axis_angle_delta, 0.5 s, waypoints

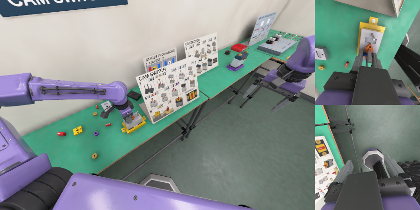R 480 -360 258, 0 0 -100, -64 -76 0, 94. L 408 227 84, 0 0 -100, -71 -71 0, 29. Base. Camera 126 13 586, 63 10 -77, 16 -99 0

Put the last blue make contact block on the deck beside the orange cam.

right position: 0.0 0.0 0.0
left position: -0.1 0.0 -0.7; rotation: -0.01 -0.03 -1.00 0.2; gripper: 0.1
base: 0.0 0.0 0.0
